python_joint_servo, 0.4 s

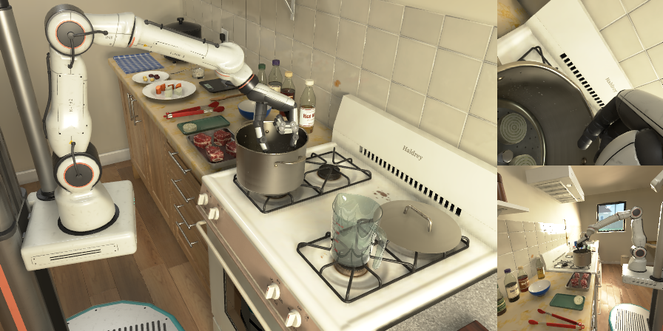R joints -9 2 111 -47 40 10, 639 8 185, 3 -37 -93, 100 9 0, 42, tips 21 23 177, 21 111 178, 9 62 105, -14 57 94, -30 55 84. Torso joints 536. Base. Camera 257 -1072 793, 22 83 -51, 97 -25 0
arm.servo_j([-0.161, 0.031, 1.935, -0.817, 0.707, 0.178])
arm.gripper.move(0.042)
arm.move_thumb(0.021, 0.023, 0.177)
arm.move_index(0.021, 0.111, 0.178)
arm.move_middle(0.009, 0.062, 0.105)
arm.move_ring(-0.014, 0.057, 0.094)
arm.move_little(-0.030, 0.055, 0.084)
torso.move(0.536)
base.move(0.000, 0.000, 0.000)

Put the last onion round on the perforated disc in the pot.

arm.servo_j([-0.269, -0.076, 1.923, -0.775, 0.743, 0.218])
arm.move_index(0.021, 0.110, 0.178)
